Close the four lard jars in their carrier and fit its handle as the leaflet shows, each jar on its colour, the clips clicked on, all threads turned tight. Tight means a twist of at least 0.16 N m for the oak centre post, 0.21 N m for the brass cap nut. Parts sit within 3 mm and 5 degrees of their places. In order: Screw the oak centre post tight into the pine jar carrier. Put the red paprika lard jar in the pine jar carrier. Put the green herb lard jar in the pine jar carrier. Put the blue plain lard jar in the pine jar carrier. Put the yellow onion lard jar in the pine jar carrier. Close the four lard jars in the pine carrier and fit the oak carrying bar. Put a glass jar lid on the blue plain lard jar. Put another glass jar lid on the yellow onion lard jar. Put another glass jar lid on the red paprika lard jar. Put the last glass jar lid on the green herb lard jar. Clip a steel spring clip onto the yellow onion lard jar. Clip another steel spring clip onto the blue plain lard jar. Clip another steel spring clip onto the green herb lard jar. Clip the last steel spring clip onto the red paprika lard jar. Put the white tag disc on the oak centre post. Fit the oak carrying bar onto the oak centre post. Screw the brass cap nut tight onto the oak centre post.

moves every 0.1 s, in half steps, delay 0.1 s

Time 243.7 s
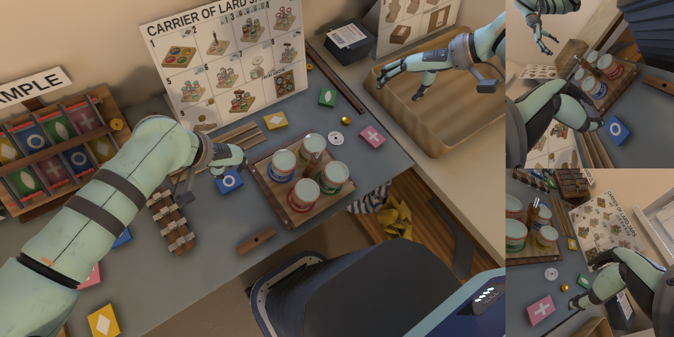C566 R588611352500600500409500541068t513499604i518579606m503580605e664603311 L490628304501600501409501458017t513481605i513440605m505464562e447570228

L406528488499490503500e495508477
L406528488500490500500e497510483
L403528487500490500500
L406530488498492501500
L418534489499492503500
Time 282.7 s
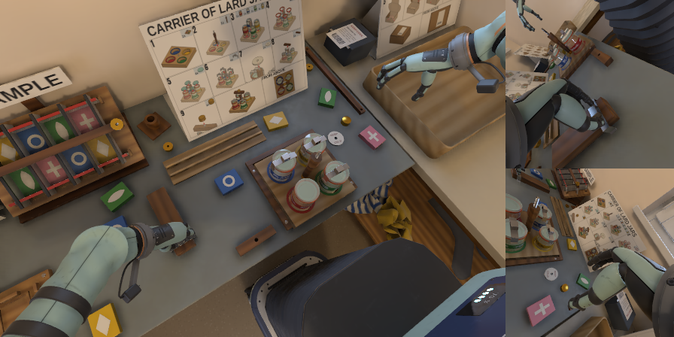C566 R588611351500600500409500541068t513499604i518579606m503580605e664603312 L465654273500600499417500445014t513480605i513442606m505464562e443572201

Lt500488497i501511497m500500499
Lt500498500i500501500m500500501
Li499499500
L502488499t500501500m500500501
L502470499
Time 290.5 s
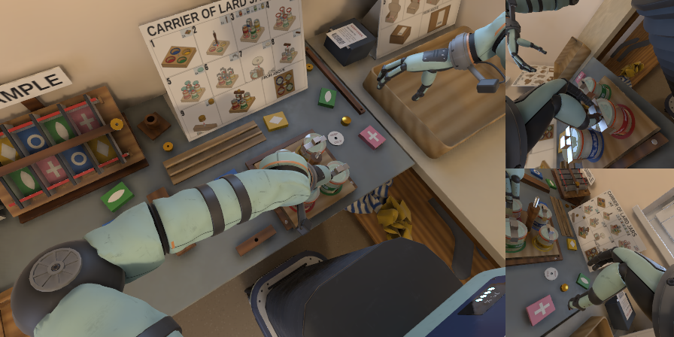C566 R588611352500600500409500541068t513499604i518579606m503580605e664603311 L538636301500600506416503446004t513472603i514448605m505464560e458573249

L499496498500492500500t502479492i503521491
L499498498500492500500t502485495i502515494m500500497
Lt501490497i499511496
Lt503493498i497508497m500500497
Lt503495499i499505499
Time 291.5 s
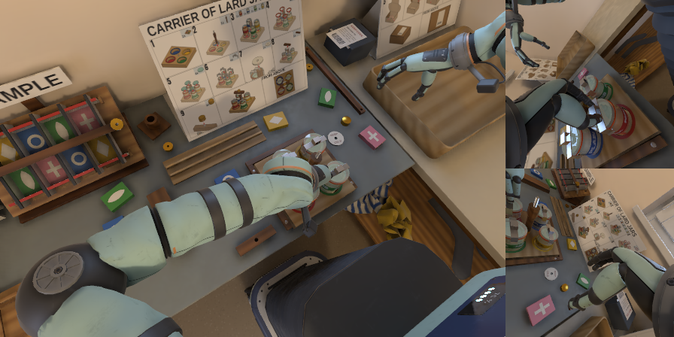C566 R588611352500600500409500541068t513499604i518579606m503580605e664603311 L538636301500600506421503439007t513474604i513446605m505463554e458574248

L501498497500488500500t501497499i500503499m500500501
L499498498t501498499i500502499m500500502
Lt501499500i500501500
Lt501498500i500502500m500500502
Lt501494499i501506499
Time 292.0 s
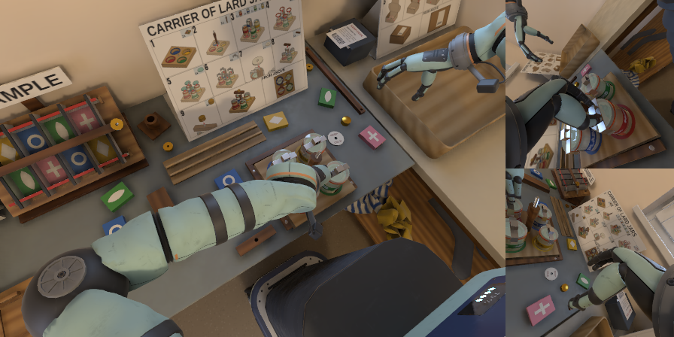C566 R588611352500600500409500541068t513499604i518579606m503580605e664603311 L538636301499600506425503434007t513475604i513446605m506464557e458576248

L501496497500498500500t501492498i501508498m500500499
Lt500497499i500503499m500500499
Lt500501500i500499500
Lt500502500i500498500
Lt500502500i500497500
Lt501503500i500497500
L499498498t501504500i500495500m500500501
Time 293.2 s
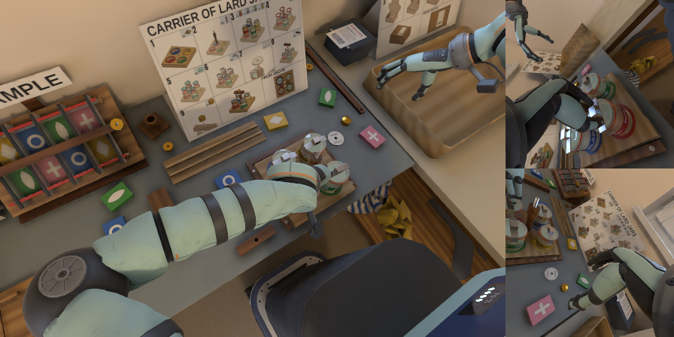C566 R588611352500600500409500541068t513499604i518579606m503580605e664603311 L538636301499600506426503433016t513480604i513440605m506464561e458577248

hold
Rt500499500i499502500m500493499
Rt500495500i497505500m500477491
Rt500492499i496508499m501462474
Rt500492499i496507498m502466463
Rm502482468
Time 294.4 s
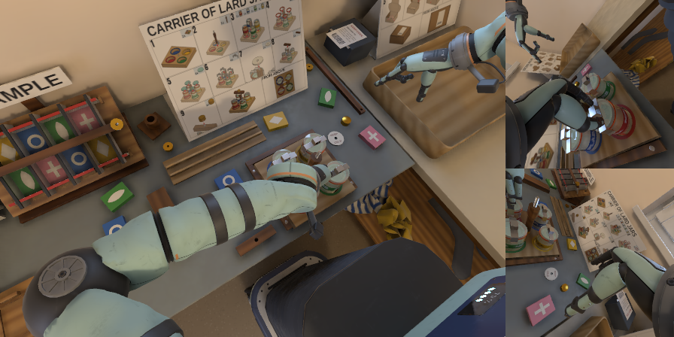C566 R588611352500600500409500541060t513489603i513588604m505537562e664603311 L538636301499600506426503433016t513481604i513440605m506464562e458577248

R471552494500516500500t500514492i500488491e472546484 L472448489500494500500
R464566494502520499500t500507493i500491489e462558476 L449444482500486500500
R456576494502522499500t500503494i500498494e456560471 L428454474497480499500
R454582493503524501500t500504498i500498500e453560465 L410466468496476498500
R456586494503524501500t500512497i501490499m500500498e454558463 L405472467498474497500
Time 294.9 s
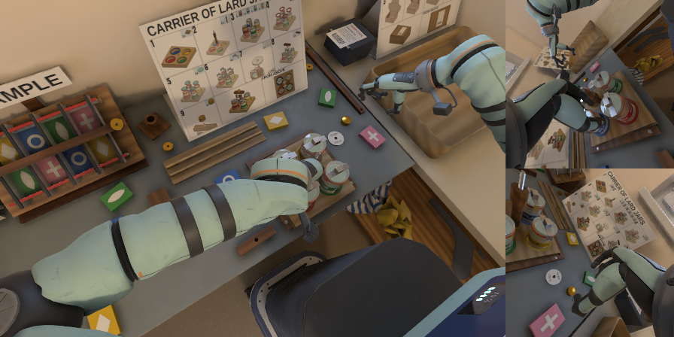C566 R579627351500600499417500555038t513504597i513573596m505537562e656615306 L527623297499600505433503426016t513481604i513440605m506464562e451565239

R461586494500522500500t500503499i500497499m500500499e454552460 L405472467497474499500
R471582494500518500500t500507499i500493498m500500498 L406472469497474499500
R482576497503512501500t500494499i499506499m500500501 L407474470497474499500
R492558498t500495499 L407474468497474499500
R499538498 L408472469497474499500
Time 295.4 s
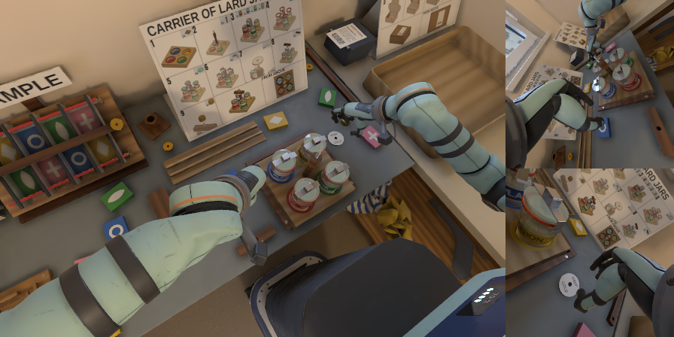C566 R570651350500600499428500569027t513512595i513567595m505537561e646627296 L501616289500600504453503412016t513481604i513440605m506464562e443555213

R502518499m500500501 L407472470496474500500
L407474470497474502500
L407474470498474501500
L408474469497474499500
L414482471497476499500
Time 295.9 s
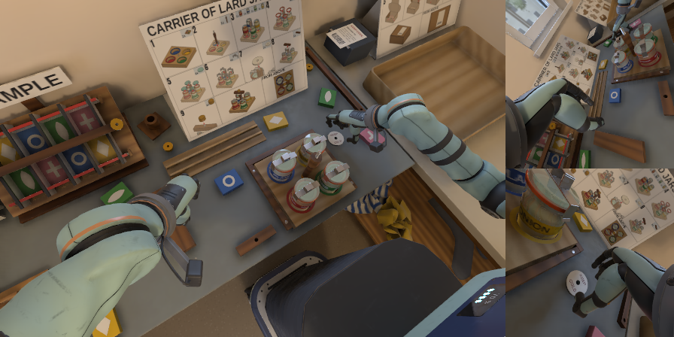C566 R570656350499600500428500569035t513506594i512572595m505537562e646629294 L474609280500600501477501403016t513481604i513440605m506464562e445546191

L426494475498478501500
R502498499 L453510484498486501500
L481522493498494501500
L498516497
L502504499
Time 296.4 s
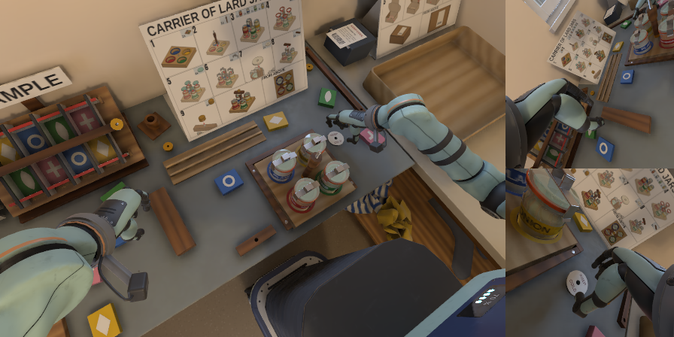C566 R570656350500600500428500569035t513506594i512572595m505537562e646629294 L458610275500600500492500400016t513481604i513440605m506464562e448544183

hold
hold
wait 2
L503496501
L506496501
hold
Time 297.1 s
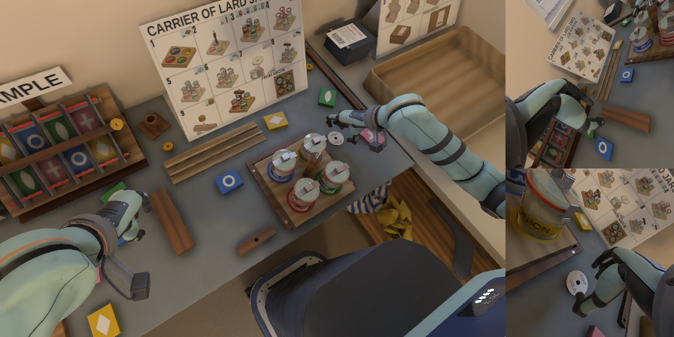C566 R570656350500600500428500569035t513506594i512572595m505537562e646629294 L458611275500600500493500400016t513481604i513440605m506464562e447544183

hold
hold
R502504499
R502512499
R501518497
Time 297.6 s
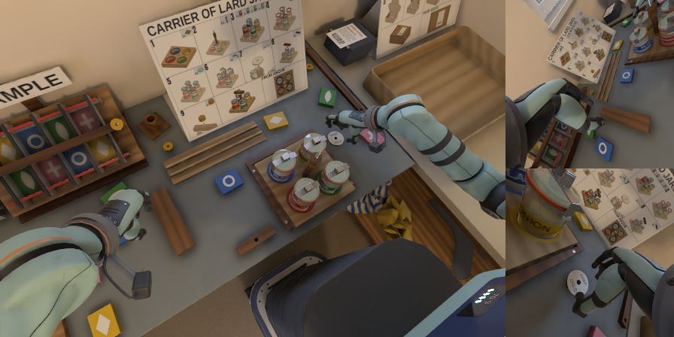C566 R570657350499600500428499570035t513506594i512572595m505537562e646629294 L458611275500600500493500400016t513481604i513440605m506464562e447544183

R502520496499500498500
R503522498
R502524499
R502514499
R502504499
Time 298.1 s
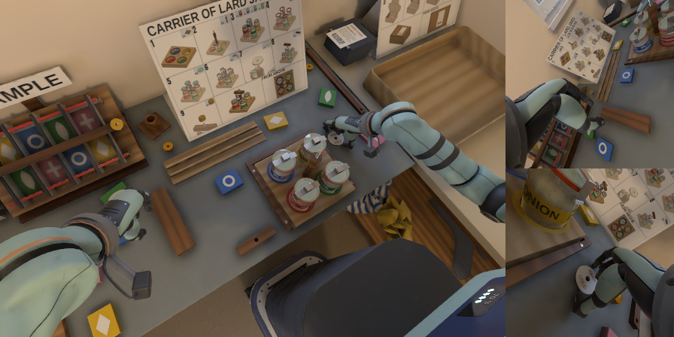C566 R570663350500600500428500570035t513506594i512572594m505537562e646630292 L458611275500600500493500400016t513481604i513440605m506464562e447544183

hold
hold
Rt500504497i501495497
hold
Rt500505498
Rt500504499i500496500
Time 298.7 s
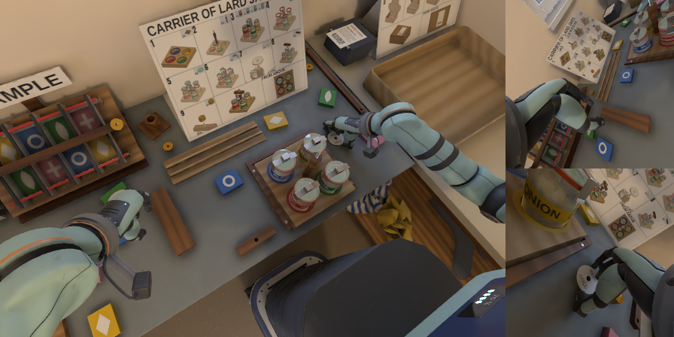C566 R570664350500600500428500570031t513509592i513569592m505537562e645630292 L458611275500600500493500400016t513481604i513440605m506464562e447544183

Ri500495500
Rt501506499i500495500
Rt500501500i500499500
Rt500503499i500497499m500500499 L502498499
Rt500504500m500500497
Ri501496499
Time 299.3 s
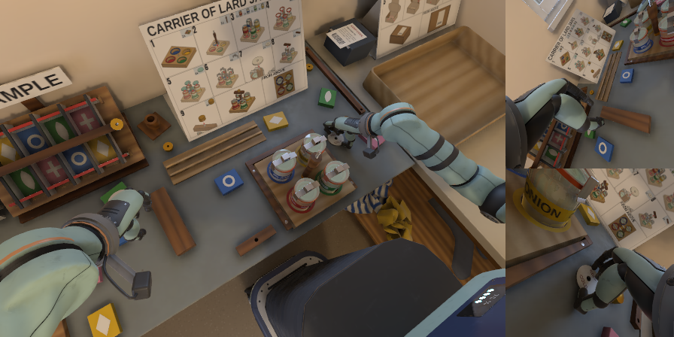C566 R570664350500600500428500570025t513513590i513565591m505537562e645630292 L458611275500600500493500400016t513481604i513440605m506464562e447544183

Rm500500497
Rt501504499m500500497
hold
R502494499i500496499m500500498
R502486499
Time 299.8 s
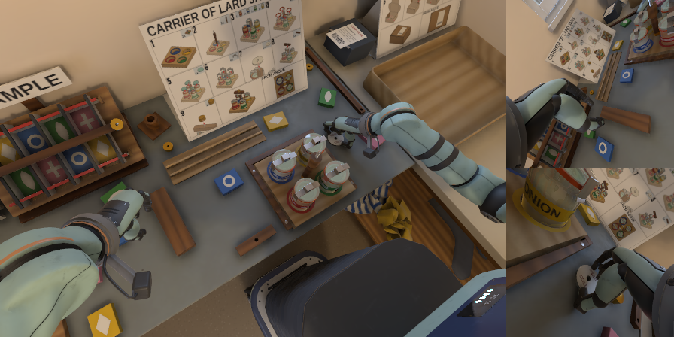C566 R570664350500600500428500570025t513513591i514565591m505537557e645630292 L458611275500600500493500400016t513481604i513440605m506464562e447544183

R502474499
R502466499
R497452495t500505499i501494499m500500498
R493430488498496501500
R484416477497490502500t500506499m500500498
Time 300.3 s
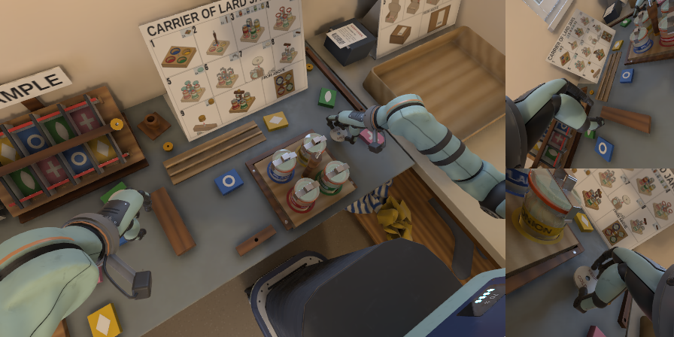C566 R569654349500600500428500569024t513514591i513565591m505537556e646629294 L458611275500600500493500400016t513481604i513440605m506464562e447544183

R472416466495486503500
R462420453494482501500t500507499i501493498m500501498
R455428446492478502500e465488538
R450434441490476504500e459486537
R448434438490476506500e457480541
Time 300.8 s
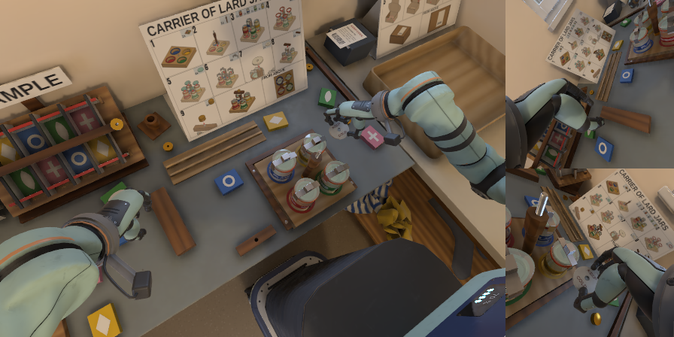C566 R559633338498600495418502557025t513514591i514565591m505538553e641625303 L458611275500600500493500400016t513481604i513440605m506464562e447544183

R450434437490476506500e456476543
R451436439491476505500e452474544
R452442440491476505500e450476538
R455456441490478506500e452482525
R466480455491484505500
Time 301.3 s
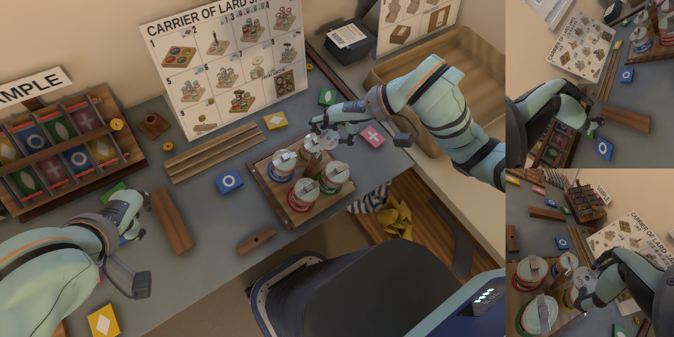C566 R545617321496599486407501537025t513514591i514565591m505538553e628619314 L458611275500600500493500400016t513481604i513440605m506464562e447544183

R484508477497490502500
R496518490
R501508497499500503500
hold
hold
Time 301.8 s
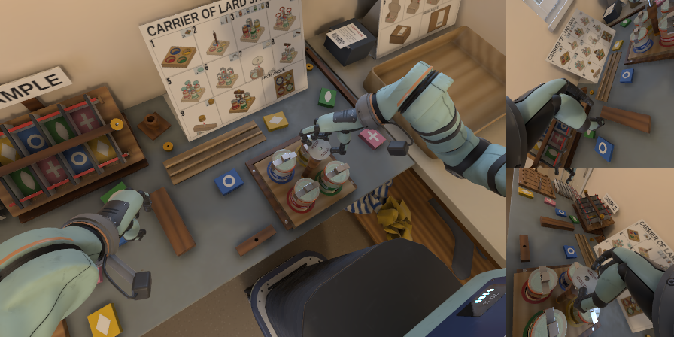C566 R541619316495599484405500531025t513514591i514565592m505538553e624620314 L458611275500600500493500400016t513481604i513440605m506464562e447544183

R504498500497500502500
R504500500492500502500
R504500500492500502500
R506498501493500504500
R506500501491500505500
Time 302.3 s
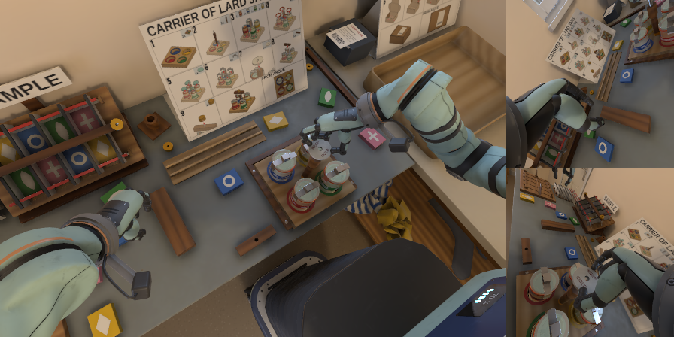C566 R541619316493597479405500531025t513514591i514565592m505538553e625620313 L458611275500600500493500400016t513481604i513440605m506464562e447544183

R504500500490500504500
R504500500492500502500
R506500501493500504500
R506504501493500504500
R504510500494500501500e500512484
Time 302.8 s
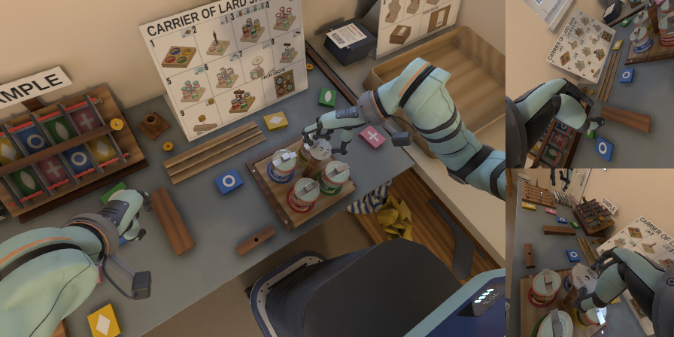C566 R542620317489595471405499532025t513514591i514565592m505538553e627622311 L458611275500600500493500400016t513481604i513440605m506464562e447544183

R503518498
R503526498
R503528498
R502522499
R502512499
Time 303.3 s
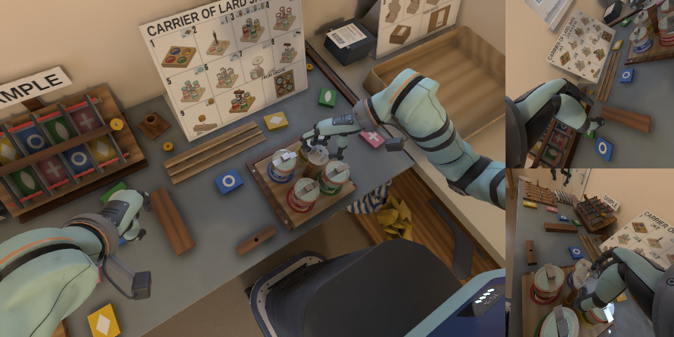C566 R542627316489594469405499532025t513514591i514565592m505538553e628625306 L458611275500600500493500400016t513481604i513440605m506464562e447544183

hold
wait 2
Rt500504499i500496499
Rt499500500i500499500
Rt500499500i500501500
Rt499498500i500502500
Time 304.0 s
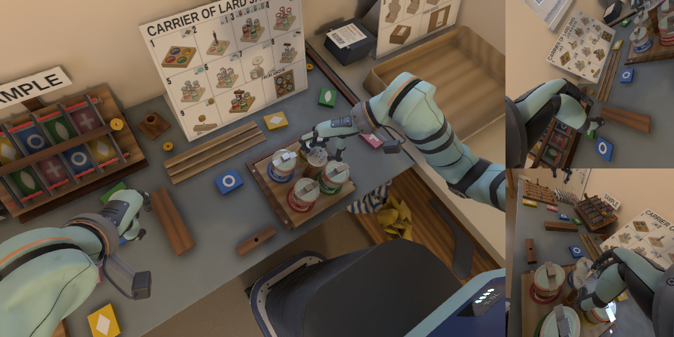C566 R542628316489595469405499532025t513513591i513565592m505538553e628626305 L458611275500600500493500400016t513481604i513440605m506464562e447544183

Rt500497500i500503500
Rt500493504i499508504m500499504
Rt500493505i499508506m500500505
Rm500500505
Rt500497502m500500505
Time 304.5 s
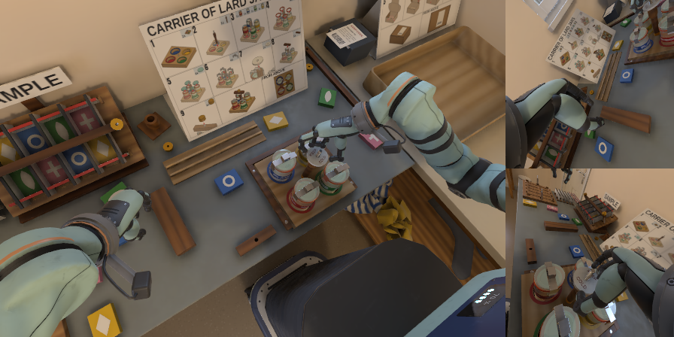C566 R542628316489595469405499532035t513507594i513573595m505537556e628626305 L458611275500600500493500400016t513481604i513440605m506464562e447544183

Rm500499504
Rm500499503
Rm500500502
hold
hold
R503482501
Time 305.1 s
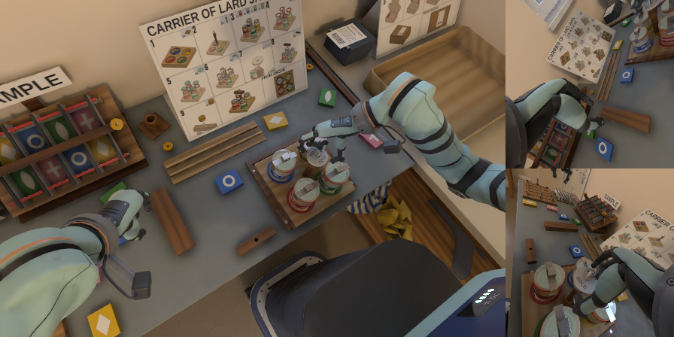C566 R542628316489595469405499532039t513504596i512575597m505537562e628626305 L458611275500600500493500400016t513481604i513440605m506464562e447544183

R503464501
R502444499e490476534
R503430498e488466545
R502424499e490456553
R503428501e491454550
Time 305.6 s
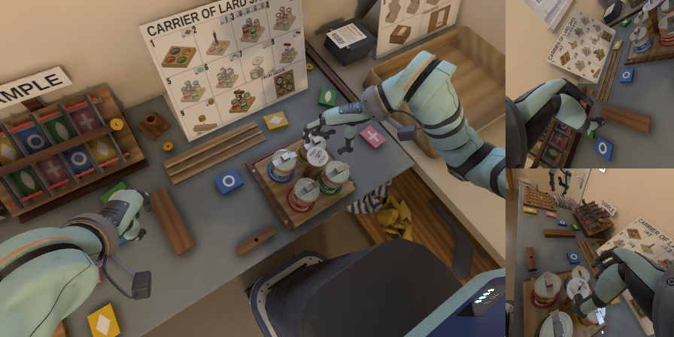C566 R542615316489595470405499532039t513504596i512575597m505537562e626621312 L458611275500600500493500400016t513481604i513440605m506464562e447544183

R503446501
R502464499
R503480498
hold
hold
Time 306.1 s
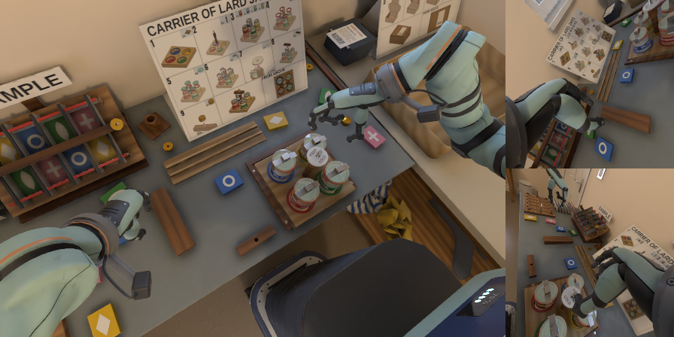C566 R542604317489595469405499532039t513504596i512575597m505537562e625611321 L458611275500600500493500400016t513481604i513440605m506464562e447544183

R502498499
hold
R496500493499502498500
R484508482500506493500
R467518466501510486500
R456530452504516479500
R451538443510522478500e443468521
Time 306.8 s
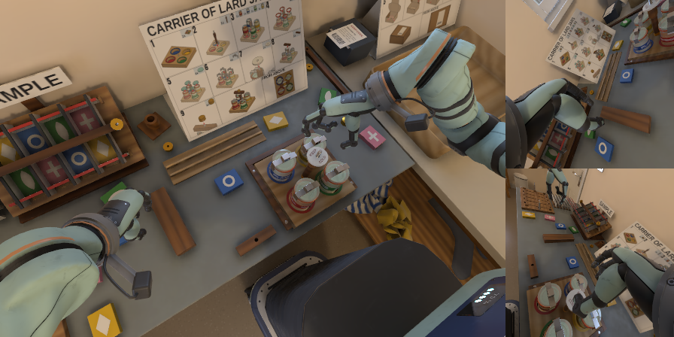C566 R538607313494595469407505536039t513504596i512575597m505537562e621610323 L458611275500600500493500400016t513481604i513440605m506464562e447544183

R455544441516528481500e438458522
R462546446522530486500e437456520
R473546456526530493500e441454515
R483540468527526498500e448456511
R492530479523520503500e460462508
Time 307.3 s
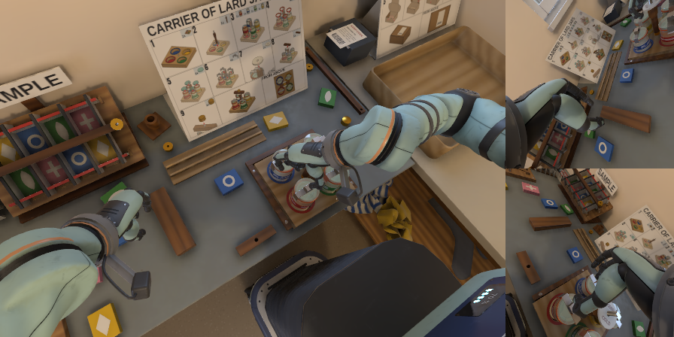C566 R526620299503599486421511560039t513504596i512575597m505537562e604598328 L458611275500600500493500400016t513481604i513440605m506464562e447544183

R498522489518514506500e474474507
R500510496510508505500e486486504
hold
hold
hold
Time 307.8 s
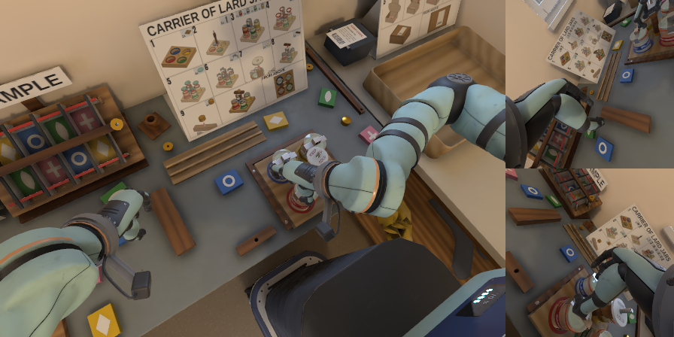C566 R525626297500600500429500570039t513504596i512575597m505537562e597592330 L458611275500600500493500400016t513481604i513440605m506464562e447544183

hold
Rt500498502i501503502m500500504
Rt500494506i502508506m499502519
Rt501489507i504510507m498521537
Rt501489505i505510504m499548537
Rt501492501m499550522
Rt499496500m500529506
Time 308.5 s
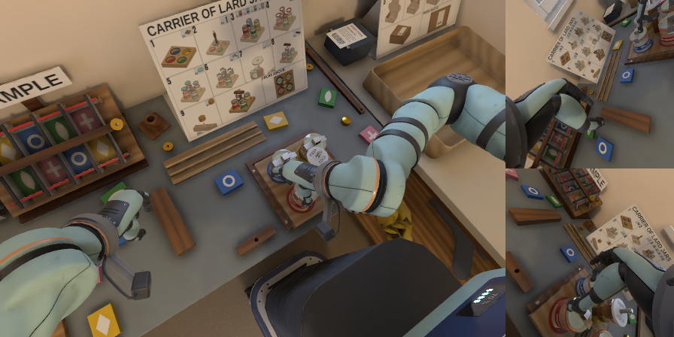C566 R525626297500600500428500570065t513493604i516587604m504556600e597592330 L458611275500600500493500400016t513481604i513440605m506464562e447544183

Rm500513499
hold
hold
R494510487500504500500t500504501i500495501m500494500
R486524473500508500500t500510501i500490501m500488500
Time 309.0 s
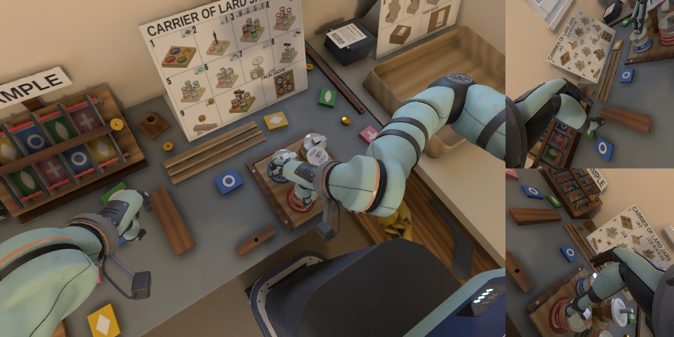C566 R525626297500600500428500570080t512490603i518589604m503589605e597592330 L458611275500600500493500400016t513481604i513440605m506464562e447544183

R475538459500510500500t500515501i500488500m500488500
R467548445500514500500t500513500i500489500m500488500
R460554438500518500500t500511500i500489500m500488500
R460558438500518500500t500505500i500496500m500497500
R467560445501516502500t501520498i499486499m500493499
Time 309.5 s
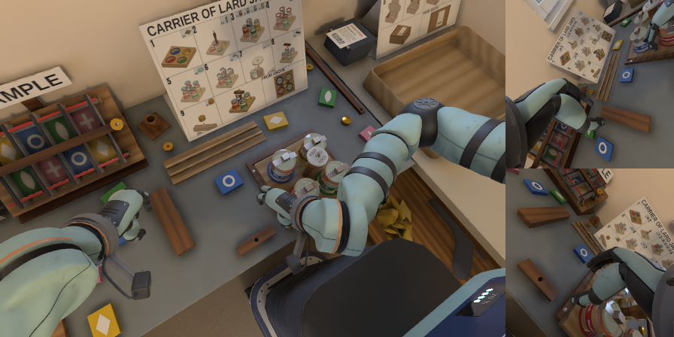C566 R516638285501600500437501578053t513506604i518572605m503571605e584600319 L458611275500600500493500400016t513481604i513440605m506464562e447544183

R475560455499512503500t500504500i500497500m500497500
R486548473499506503500t501512498i500491499m500494499
R496534490t500494500i500503500m500500501
R502516499
hold
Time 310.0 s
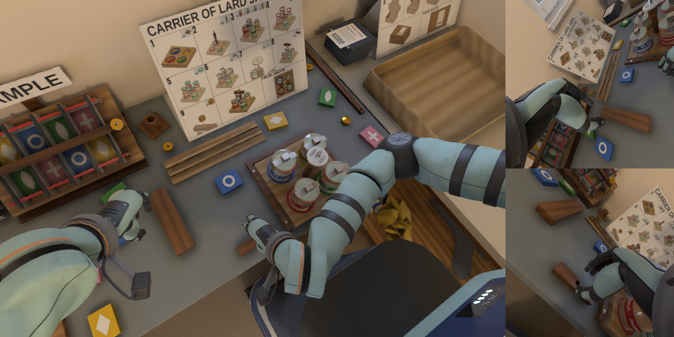C566 R509653275501600500445500583032t513519604i518562605m504565605e577607307 L458611275500600500493500400016t513481604i513440605m506464562e447544183

hold
R503498498
R502500499500502500500
R503504501
R503510501
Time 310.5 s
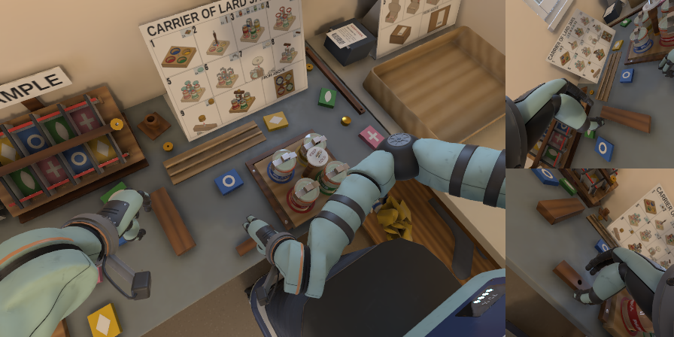C566 R509654275500600500445500584042t513512604i517566605m503567606e577607307 L458611275500600500493500400016t513481604i513440605m506464562e447544183

R502514499500502500500
R502516499
R503518501e499498498
R503518501e497498499
R502510499
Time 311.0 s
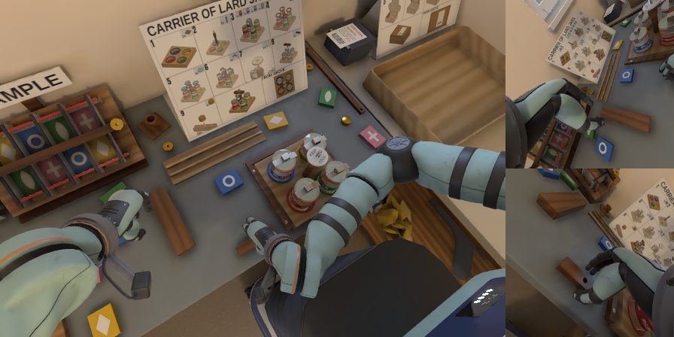C566 R509659275501600500446500584042t513512604i517566605m503567606e577608306 L458611275500600500493500400016t513481604i513440605m506464562e447544183

R502502499
hold
Rm500500499
Rt500503500i500498500m500497499
Rt500509501i500492501m500491500
Rt500512500i500488500m500488500
Rt500504500i500497500m500499500
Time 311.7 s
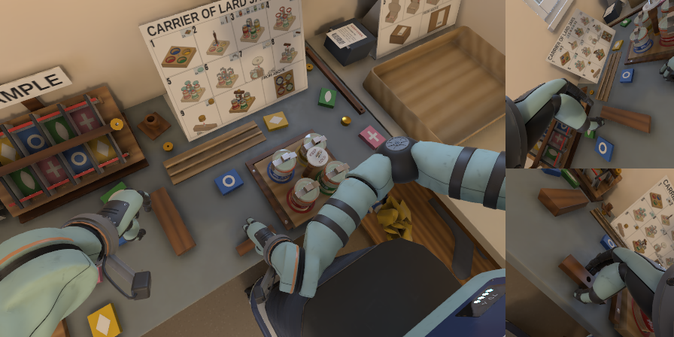C566 R509661275500600500446500584036t513515604i517564605m504563605e577608306 L458611275500600500493500400016t513481604i513440605m506464562e447544183

Rt501519495i500487496m500495498
Rt503533486i499479492m500489496
Rt505540477i499472487m500484494
Rt506537478
R503492498t506537478i500472487m501485494
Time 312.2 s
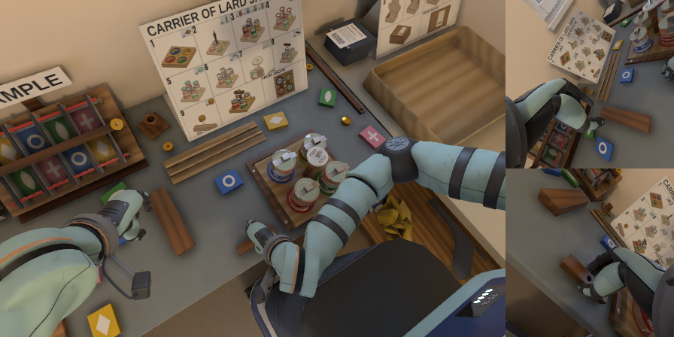C566 R509661275501600500446500584017t513526603i517556605m503556605e577608306 L458611275500600500493500400016t513481604i513440605m506464562e447544183

R503478498
R503458501t504534481i499474488m501486494
R506434506t503531484i499477491m501487495
R512416512t502527488i500480493m500489496e501480521
R522410524t502524490i502482494m500491497e507474531
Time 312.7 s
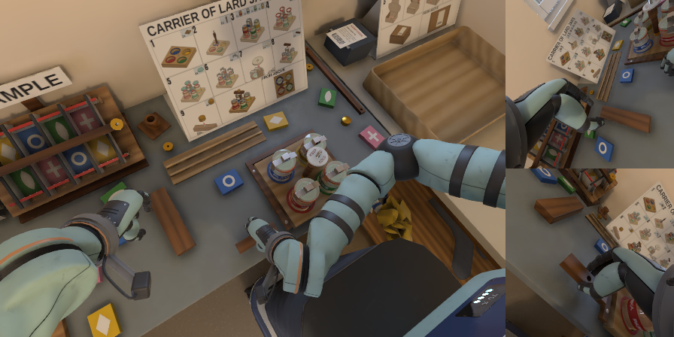C566 R510652275500600500446500584017t514526603i515556604m503556605e577607307 L458611275500600500493500400016t513481604i513440605m506464562e447544183

R531410535t501522491i504483494m501492497e513466541
R541418548t500520492i501485495m501493497e518440560
R547428558t500518494i500486496m500494498e530432568
R550436563500500500500e542430568
R554440565t501521492i499485495m500492497e554428565
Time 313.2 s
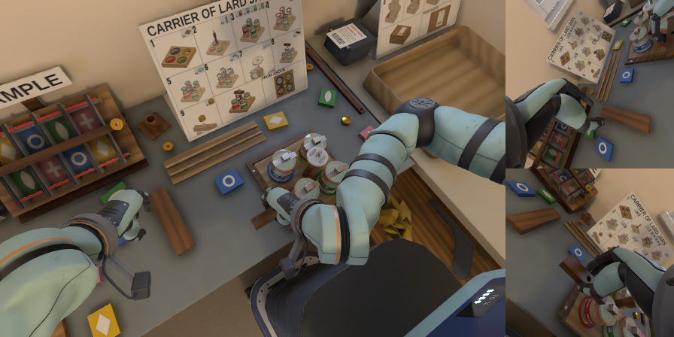C566 R518629286500600500446500584018t513525604i518556605m504556605e582595321 L458611275500600500493500400016t513481604i513440605m506464562e447544183

R556442569
R556442569502500499500
R557444566t503524490i500484494
R555448567t503525490i500483494m500491497e582480527
R552476562
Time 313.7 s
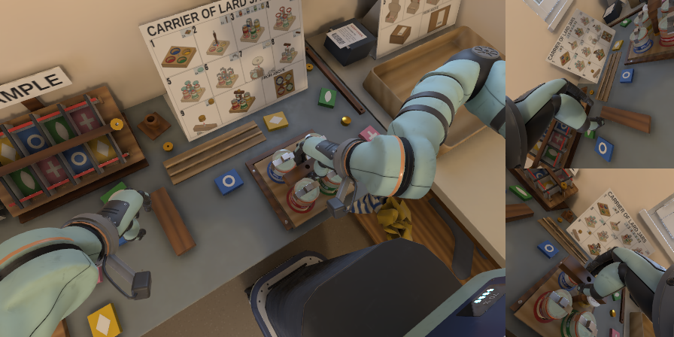C566 R533614305499600500445499584018t512525604i517555605m504556605e601580335 L458611275500600500493500400016t513481604i513440605m506464562e447544183

R544508553t503526489
R526526531
R511530510t503524490i499484494
R503518501
Rt503523491i500485495m500492497
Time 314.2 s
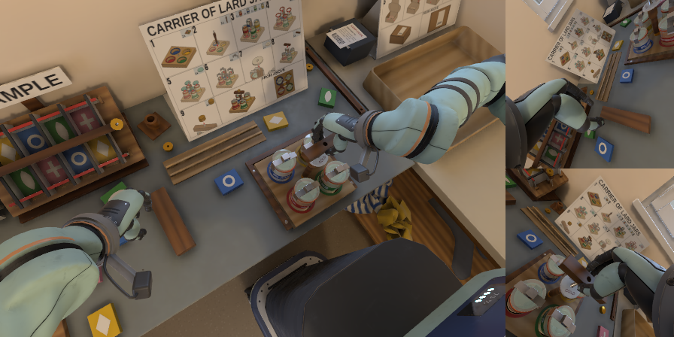C566 R542616316499600500446500584018t512525604i517555605m504556605e617586336 L458611275500600500493500400016t513481604i513440605m506464562e447544183

R503498498500498500500
hold
Rt503522492
Rt503521492i499486495
R501498497502502499500
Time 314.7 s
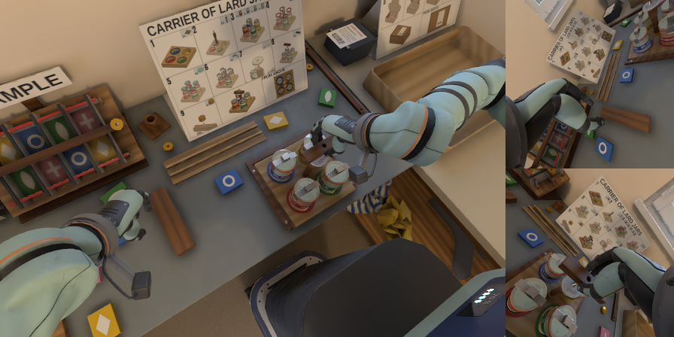C566 R542616316500600500445500583018t513525604i518555605m503556605e618587335 L458611275500600500493500400016t513481604i513440605m506464562e447544183

R501502497503504498500t502520492m500493497
R501506497
R502506499502502499500
R503508498t503524491i499485495m500492497
R503508498t503527489i499483494m500491497
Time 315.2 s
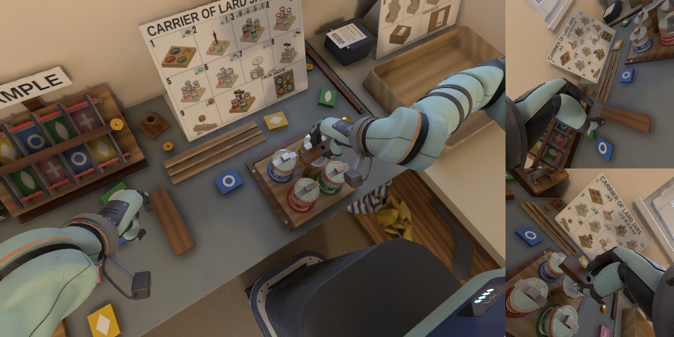C566 R542618316501600502447499585018t513524604i518555605m503556605e616587335 L458611275500600500493500400016t513481604i513440605m506464562e447544183

R503508498t503527488i499482493
R503508498
R502508499t503526489e503518493
R502508499
R503508498t503525490i500483494
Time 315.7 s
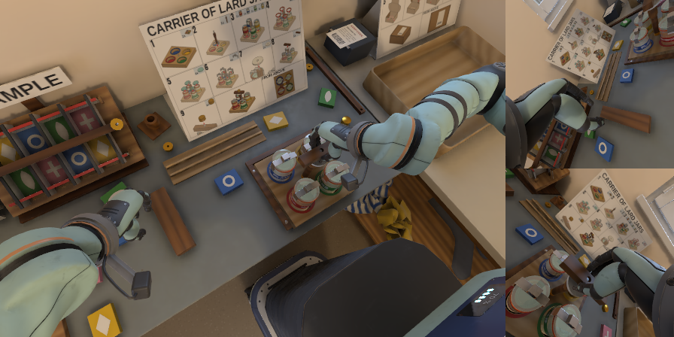C566 R542621316501600502447499585018t513525604i517555605m503556605e617590334 L458611275500600500493500400016t513481604i513440605m506464562e447544183

R503508498t503523491i500484495m501492497
R502508499t502522491i501485495
R503504501t502522492
R504500500t502521492m500493497
Ri499486495
